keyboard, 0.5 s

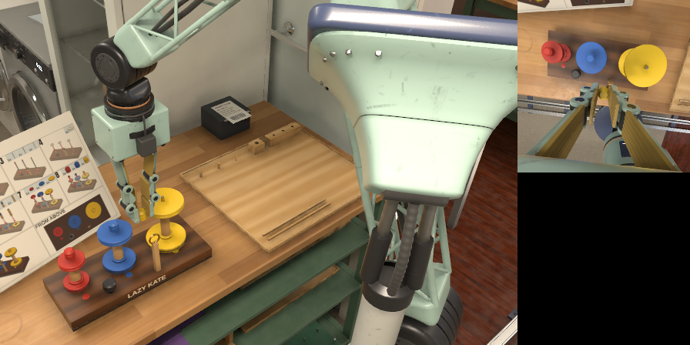R -216 782 868, -1 100 -1, 77 2 64, 20. Base. Camera 1012, 2 62 79, 100 -4 0

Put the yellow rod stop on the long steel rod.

> d10 f6 w99 x20
